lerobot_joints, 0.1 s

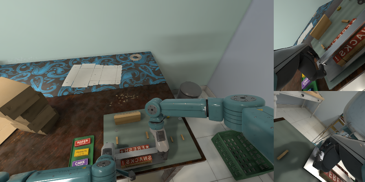R joints 62 28 -94 83 94 -89 -125, 325 -159 801, 0 0 -100, -100 0 0, 10, tips 17 30 107, 18 65 108, 6 45 62. L joints 41 24 -94 114 -2 -95 89, 328 72 800, 0 13 -99, -100 1 0, 10, tips 18 -30 107, 18 -65 108, 6 -45 63. Torso joints 363. Base. Camera 129 -14 1421, 69 -12 -72, -18 -98 0
{"right_j1.pos": 62.3, "right_j2.pos": 27.8, "right_j3.pos": -93.8, "right_j4.pos": 82.9, "right_j5.pos": 94.1, "right_j6.pos": -88.6, "right_j7.pos": -125.0, "right_grip.pos": 10, "right_thumb_x.pos": 17.0, "right_thumb_y.pos": 30.0, "right_thumb_z.pos": 106.6, "right_index_x.pos": 17.5, "right_index_y.pos": 64.6, "right_index_z.pos": 107.7, "right_middle_x.pos": 6.3, "right_middle_y.pos": 44.7, "right_middle_z.pos": 62.4, "left_j1.pos": 41.3, "left_j2.pos": 24.4, "left_j3.pos": -93.9, "left_j4.pos": 113.8, "left_j5.pos": -2.4, "left_j6.pos": -95.3, "left_j7.pos": 88.6, "left_grip.pos": 10, "left_thumb_x.pos": 18.0, "left_thumb_y.pos": -30.0, "left_thumb_z.pos": 106.6, "left_index_x.pos": 18.0, "left_index_y.pos": -64.6, "left_index_z.pos": 107.6, "left_middle_x.pos": 6.3, "left_middle_y.pos": -44.6, "left_middle_z.pos": 63.1, "t1.pos": 363.3, "forward.pos": 0.0, "left.pos": 0.0, "turn_left.pos": 0.0}

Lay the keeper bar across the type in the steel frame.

{"right_j1.pos": 61.5, "right_j2.pos": 27.2, "right_j3.pos": -93.9, "right_j4.pos": 81.3, "right_j5.pos": 93.6, "right_j6.pos": -88.0, "right_j7.pos": -126.0, "right_grip.pos": 0, "right_thumb_x.pos": 18.2, "right_thumb_y.pos": 40.8, "right_thumb_z.pos": 101.5, "right_index_x.pos": 19.3, "right_index_y.pos": 54.2, "right_index_z.pos": 102.8, "right_middle_x.pos": 6.3, "right_middle_y.pos": 44.7, "right_middle_z.pos": 62.3, "left_j1.pos": 40.8, "left_j2.pos": 24.4, "left_j3.pos": -94.2, "left_j4.pos": 112.9, "left_j5.pos": -2.9, "left_j6.pos": -94.5, "left_j7.pos": 88.9, "left_grip.pos": 0, "left_thumb_x.pos": 18.1, "left_thumb_y.pos": -40.2, "left_thumb_z.pos": 101.7, "left_index_x.pos": 19.4, "left_index_y.pos": -54.9, "left_index_z.pos": 103.1, "left_middle_x.pos": 6.3, "left_middle_y.pos": -44.7, "left_middle_z.pos": 63.2, "t1.pos": 363.3, "forward.pos": 0.0, "left.pos": 0.0, "turn_left.pos": 0.0}
